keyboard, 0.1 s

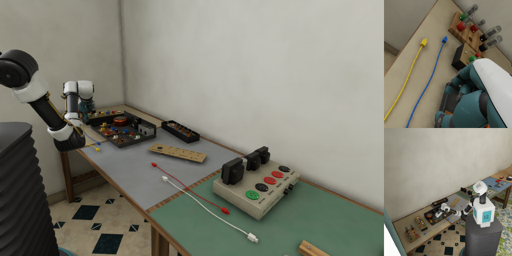R -596 415 1170, 7 100 7, -64 0 77, 18, tips 15 24 124, 15 70 125, 7 43 74, -10 40 66, -22 40 59. Base. Camera 522, 2 35 94, 100 -5 0

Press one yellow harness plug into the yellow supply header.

> a9 w4 i1 q5 l1 x1
